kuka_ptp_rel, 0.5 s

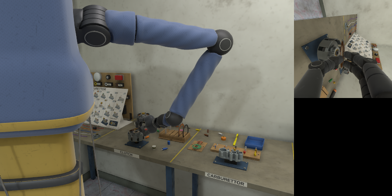R joints 51 83 -131 119 48 3 51, 462 -415 137, 78 49 -39, 33 21 92, 0, tips 0 -10 176, 15 10 177, -15 10 178. Torso joints 929. Base. Camera -862 -371 632, 97 -7 -22, -8 -100 -4

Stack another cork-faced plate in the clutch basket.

PTP_REL {A1 -0.11, A2 -0.17, A3 0.04, A4 -0.21, A5 0.09, A6 0.00, A7 0.11}
SET_base({forward 0.0, left 0.1, turn_left 0.05})
